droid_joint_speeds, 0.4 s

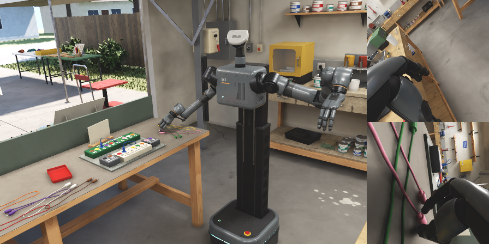R joints -59 30 23 91 -26 33 16, 190 -617 19, 46 -52 -72, 85 48 21, 9, tips 17 29 124, 25 65 125, 6 44 75, -13 40 66. L joints -30 64 65 106 86 -91 -12, 332 635 360, 0 0 -100, -100 0 0, 96, tips 17 13 122, 29 -106 123, 6 -107 125, -18 -107 121. Torso joints 759. Base. Camera 1761 1093 879, -69 -65 -33, -67 74 -6

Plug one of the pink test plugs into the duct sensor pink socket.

[0.03, 0.00, -0.01, -0.03, 0.00, 0.01, -0.01, 0.98, -0.001, 0.014, 0.001, -0.003, -0.015, 0.000, 0.000, 0.000, 0.000, 0.000, 0.000, 0.000, 0.00, 0.00, 0.00, 0.01, 0.00, 0.00, 0.01, 0.00, 0.000, 0.000, 0.000, 0.000, 0.000, 0.000, 0.000, 0.000, 0.000, 0.000, 0.000, 0.000, 0.000, 0.000, 0.000, 0.000]
